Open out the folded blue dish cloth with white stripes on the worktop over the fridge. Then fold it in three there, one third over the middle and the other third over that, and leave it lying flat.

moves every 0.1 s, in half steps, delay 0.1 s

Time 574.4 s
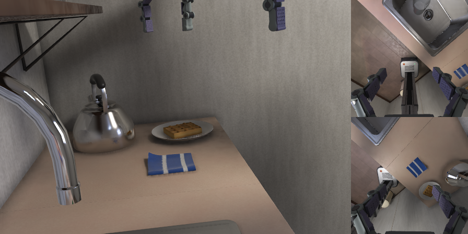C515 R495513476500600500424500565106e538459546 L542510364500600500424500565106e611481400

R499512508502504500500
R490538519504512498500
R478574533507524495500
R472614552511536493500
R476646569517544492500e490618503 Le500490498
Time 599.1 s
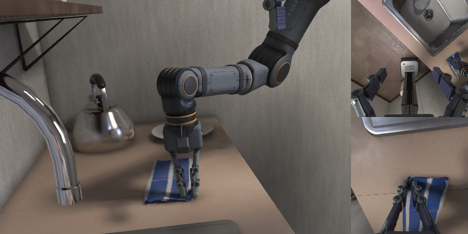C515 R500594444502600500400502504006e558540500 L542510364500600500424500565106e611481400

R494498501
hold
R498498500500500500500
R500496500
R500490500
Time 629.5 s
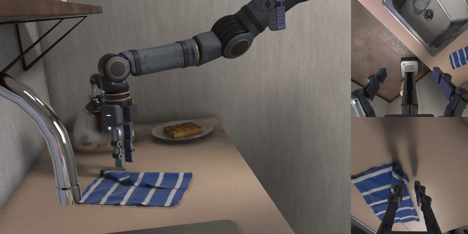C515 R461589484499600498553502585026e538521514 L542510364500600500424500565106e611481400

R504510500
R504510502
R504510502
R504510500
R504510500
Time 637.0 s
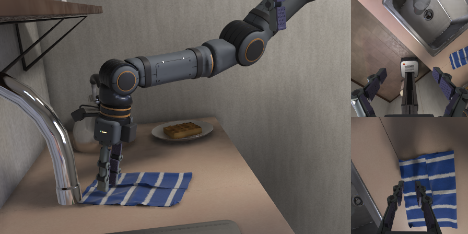C515 R458588447478598503533505594027e541524487 L542510364500600500424500565106e611481400

R535518474510486503500
R522512485
R511504495502498502500
hold
hold
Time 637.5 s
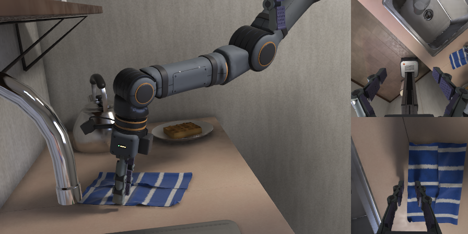C515 R465591440477597509521496598027e545526482 L542510364500600500424500565106e611481400

hold
hold
R504500502
R504506502
R504510502
R504510500
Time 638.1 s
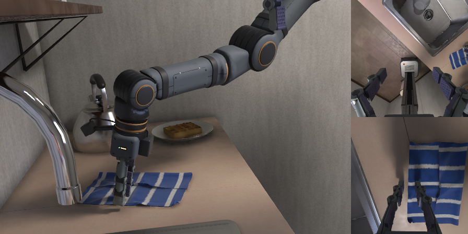C515 R465593440477597509521496598027e545526481 L542510364500600500424500565106e611481400

R504510500
R504510500
R504510502
R504496502
hold
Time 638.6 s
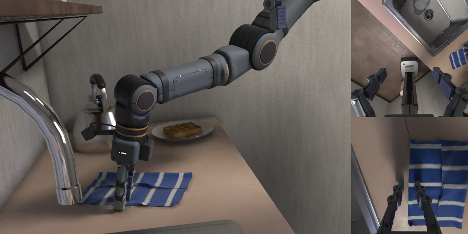C515 R465594440476597509521496598027e545526480 L543510364500600500424500565106e611481400

hold
hold
hold
hold
R504498503
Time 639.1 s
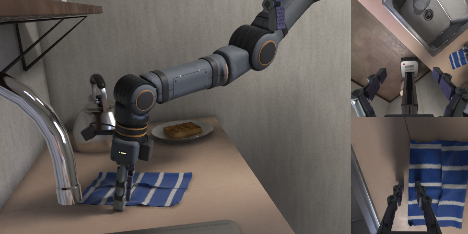C515 R465594440477597509521496598027e545526481 L542510364500600500424500565106e611481400

R505498505500500500493
hold
R505498507500500500486
R505498509
R505498511500500500479
R505498511
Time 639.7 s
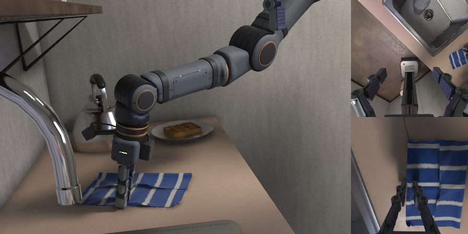C515 R465594441477597509521496598012e545527482 L542510364500600500424500565106e611481400

R505498509
R507496507
R507496507
hold
hold
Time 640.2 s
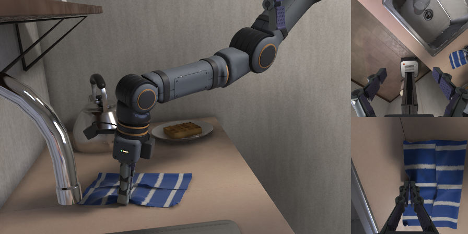C515 R466594443477597509521496598002e546528484 L542510364500600500424500565106e611481400

R504490503
R505482505
R505470509
R506464515
R506472513
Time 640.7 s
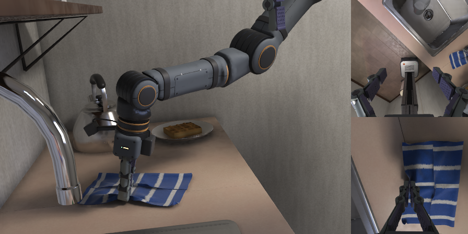C515 R466592444477597509521496598002e546529487 L542510364500600500424500565106e611481400

hold
hold
R504496500
hold
hold
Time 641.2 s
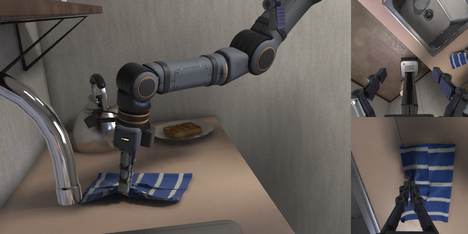C515 R466589445477597509521496598002e546529488 L542510364500600500424500565106e611481400

hold
R505472524493500493500
R507448545486498486500
R511442571479498478500
R516456585477498473500
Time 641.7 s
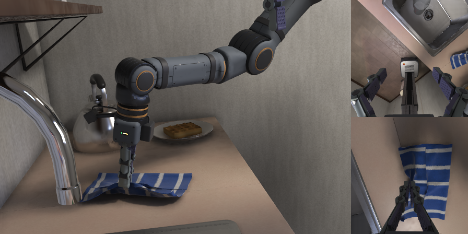C515 R466586448480598505521499598002e545529492 L542510364500600500424500565106e611481400

R519486592476498471500
R519510590479498474500
R518534580484498482500
R516544569
R514552553
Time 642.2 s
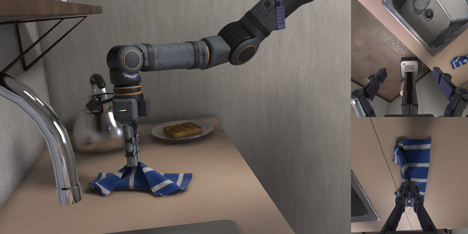C515 R469585468499599489520511597002e541525516 L542510365500600500424500565106e611481400

R511550539500500498512
R509532527
R508514519502500500500
R505500511506500501500
R505498507510500503500
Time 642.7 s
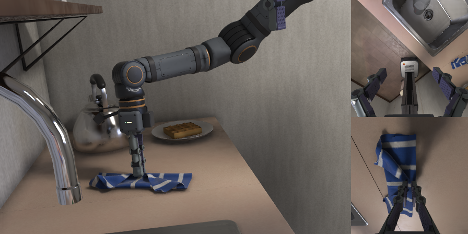C515 R471593475501599489520511597014e543526519 L542510364500600500424500565106e611481400

R507498509514500502500
R508500513516500502500
R506500519514500500500
R509500523510500501500
R509496523
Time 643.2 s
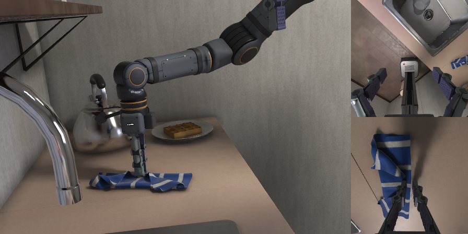C515 R472594478500600499520501598014e543527518 L542510364500600500424500565106e611481400

R509490523
R506472517
R505456511
R505460505
hold
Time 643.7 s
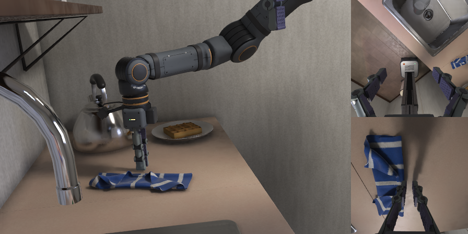C515 R472589482499600500520500598014e543525524 L542510364500600500424500565106e611481400

hold
R504496500
hold
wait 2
R517474456500518500513
R530458410500536500500
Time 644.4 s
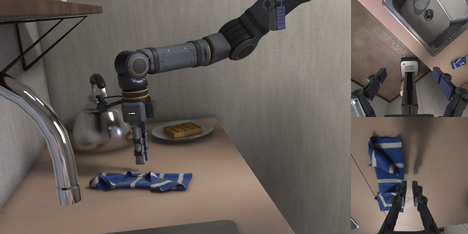C515 R473588482500600500521500598014e543525523 L542510364500600500424500565106e611481400

R539460370500550500500
R542484364500552500500
R537510385502542500500
R526526416502528500500
R516526452502514500500
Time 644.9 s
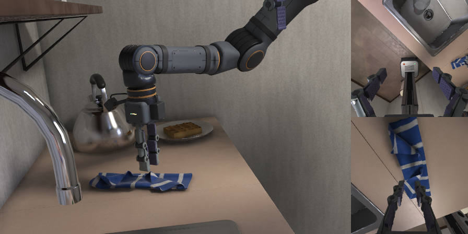C515 R480584456500600501552499586027e546531503 L543510364500600500424500565106e611481400

R509518475500506500500
R507508491500502500500
R506502497
hold
hold
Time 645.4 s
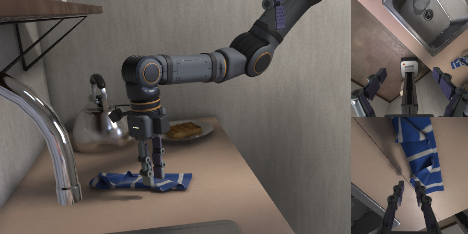C515 R481588451501600502556498583027e547532499 L542510365500600500424500565106e611481400

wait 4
R502498502
hold
hold
hold
R504498500
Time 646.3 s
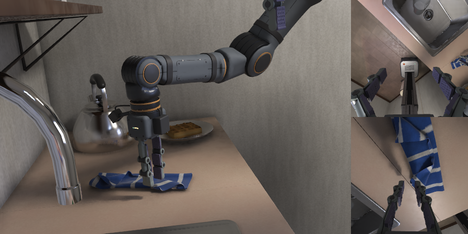C515 R481588451501600502555498583027e547532499 L542510364500600500424500565106e611481400

R504500498
R504504498
R504508498
R504510500
R504510500
R504510500
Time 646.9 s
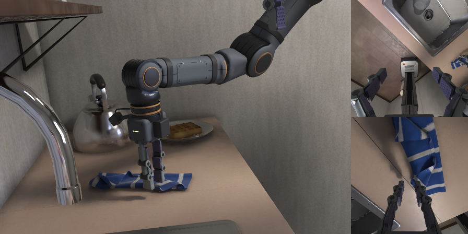C515 R481590451501600502555498583027e547532498 L542510364500600500424500565106e611481400

R504512500
R504512500
R504512500
R502510500
R502510502
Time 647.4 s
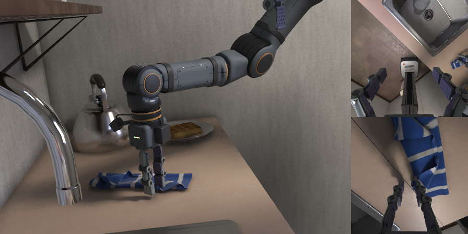C515 R481593450501600502555498583027e547533497 L542510364500600500424500565106e611481400

R502510502
R504510502
R504496502
hold
hold
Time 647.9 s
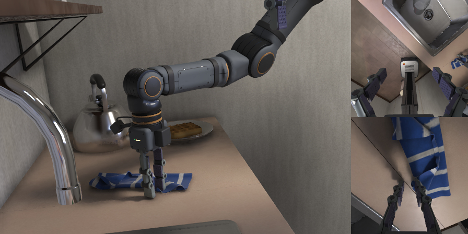C515 R481594451500600502555498583027e548533497 L543510364500600500424500565106e611481400

hold
hold
hold
R504498502
R504500502500500500493
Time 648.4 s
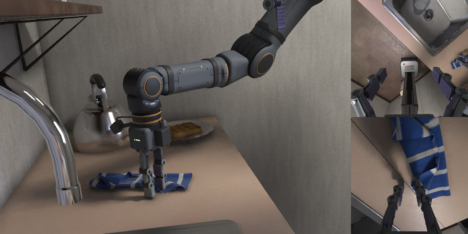C515 R481594451501600502555498583027e548533497 L542510364500600500424500565106e611481400

R504500503
R507500505500500500486
R507500507
R507500509500500500479
R507498509
R509498509
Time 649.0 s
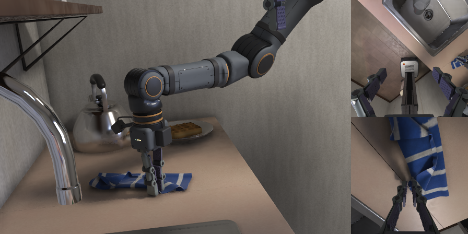C515 R482595452501600502555498583002e548533499 L542510364500600500424500565106e611481400

hold
R509498505
hold
R506496503
R504490503
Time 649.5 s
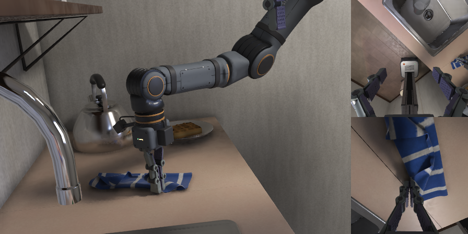C515 R483595453501600502555498583001e549534500 L542510364500600500424500565106e611481400

R505482505
R507472509
R509466511
R509472509
R507484505
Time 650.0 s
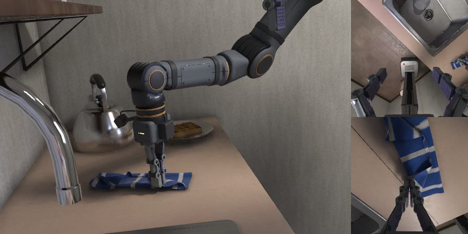C515 R484590454501600502555498583001e548534504 L542510364500600500424500565106e611481400

hold
hold
hold
hold
hold
hold
